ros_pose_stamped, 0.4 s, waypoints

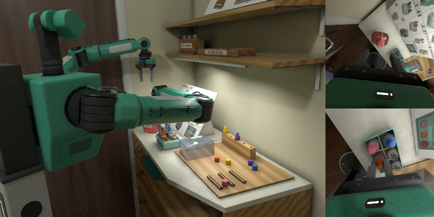R 591 25 885, 0 -1 -100, 79 -62 0, 24. L 699 253 1128, 1 -1 -100, 33 -94 1, 64. Base. Camera -316 -936 1347, 67 70 -25, 71 -70 -6
right_pose: {position: {x: 0.5911, y: 0.0251, z: 0.8847}, orientation: {x: 0.899, y: 0.438, z: -0.003, w: 0.003}}
right_gripper: {position: 0.0236}
left_pose: {position: {x: 0.6987, y: 0.2531, z: 1.1284}, orientation: {x: 0.986, y: 0.169, z: 0.002, w: 0.004}}
left_gripper: {position: 0.0639}
base: {forward: 0.0000, left: 0.0000, turn_left: 0.000}

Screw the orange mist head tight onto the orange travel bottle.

right_pose: {position: {x: 0.5908, y: 0.0244, z: 0.8797}, orientation: {x: 0.940, y: 0.342, z: -0.002, w: 0.004}}
right_gripper: {position: 0.0000}
left_pose: {position: {x: 0.6986, y: 0.2531, z: 1.1283}, orientation: {x: 0.986, y: 0.169, z: 0.003, w: 0.003}}
base: {forward: 0.0001, left: 0.0000, turn_left: 0.000}
